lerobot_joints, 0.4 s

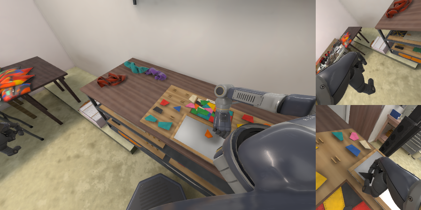R joints 84 93 -115 92 107 -100 -140, 235 -449 872, -10 -17 -98, -85 53 0, 11, tips 17 27 107, 18 63 108, 6 43 72, -10 40 64, -22 39 58. L joints 95 94 -84 109 79 -61 30, 432 420 1011, 0 0 -100, -98 -20 0, 31, tips 15 -15 108, 16 -79 109, 6 -43 74, -10 -40 66, -21 -39 59. Torso joints 559. Base. Camera 105 -26 1416, 61 -22 -76, -34 -94 0
{"right_j1.pos": 84.5, "right_j2.pos": 92.9, "right_j3.pos": -115.3, "right_j4.pos": 91.6, "right_j5.pos": 106.8, "right_j6.pos": -100.2, "right_j7.pos": -139.9, "right_grip.pos": 12, "right_thumb_x.pos": 17.5, "right_thumb_y.pos": 27.1, "right_thumb_z.pos": 106.6, "right_index_x.pos": 17.7, "right_index_y.pos": 63.2, "right_index_z.pos": 108.0, "right_middle_x.pos": 6.4, "right_middle_y.pos": 43.4, "right_middle_z.pos": 72.2, "right_ring_x.pos": -9.7, "right_ring_y.pos": 40.2, "right_ring_z.pos": 64.2, "right_little_x.pos": -21.6, "right_little_y.pos": 39.2, "right_little_z.pos": 57.9, "left_j1.pos": 95.4, "left_j2.pos": 94.2, "left_j3.pos": -83.9, "left_j4.pos": 109.3, "left_j5.pos": 78.8, "left_j6.pos": -61.4, "left_j7.pos": 29.6, "left_grip.pos": 33, "left_thumb_x.pos": 15.4, "left_thumb_y.pos": -14.8, "left_thumb_z.pos": 108.5, "left_index_x.pos": 15.5, "left_index_y.pos": -79.0, "left_index_z.pos": 109.0, "left_middle_x.pos": 6.4, "left_middle_y.pos": -43.3, "left_middle_z.pos": 74.3, "left_ring_x.pos": -10.0, "left_ring_y.pos": -40.3, "left_ring_z.pos": 65.8, "left_little_x.pos": -21.4, "left_little_y.pos": -39.2, "left_little_z.pos": 59.4, "t1.pos": 558.7, "forward.pos": 0.0, "left.pos": 0.0, "turn_left.pos": 0.0}

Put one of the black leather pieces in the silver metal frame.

{"right_j1.pos": 84.2, "right_j2.pos": 91.4, "right_j3.pos": -116.1, "right_j4.pos": 90.7, "right_j5.pos": 105.7, "right_j6.pos": -99.4, "right_j7.pos": -140.0, "right_grip.pos": 11, "right_thumb_x.pos": 17.4, "right_thumb_y.pos": 27.6, "right_thumb_z.pos": 106.2, "right_index_x.pos": 17.6, "right_index_y.pos": 62.8, "right_index_z.pos": 107.7, "right_middle_x.pos": 6.3, "right_middle_y.pos": 43.4, "right_middle_z.pos": 72.6, "right_ring_x.pos": -9.8, "right_ring_y.pos": 40.3, "right_ring_z.pos": 64.7, "right_little_x.pos": -21.4, "right_little_y.pos": 39.2, "right_little_z.pos": 58.2, "left_j1.pos": 95.4, "left_j2.pos": 94.2, "left_j3.pos": -83.9, "left_j4.pos": 109.3, "left_j5.pos": 78.8, "left_j6.pos": -61.4, "left_j7.pos": 29.6, "left_grip.pos": 33, "left_thumb_x.pos": 15.3, "left_thumb_y.pos": -14.8, "left_thumb_z.pos": 109.4, "left_index_x.pos": 15.5, "left_index_y.pos": -78.3, "left_index_z.pos": 109.4, "left_middle_x.pos": 6.5, "left_middle_y.pos": -43.3, "left_middle_z.pos": 74.8, "left_ring_x.pos": -10.0, "left_ring_y.pos": -40.3, "left_ring_z.pos": 66.2, "left_little_x.pos": -20.7, "left_little_y.pos": -39.1, "left_little_z.pos": 59.4, "t1.pos": 558.7, "forward.pos": 0.0, "left.pos": 0.0, "turn_left.pos": 0.0}
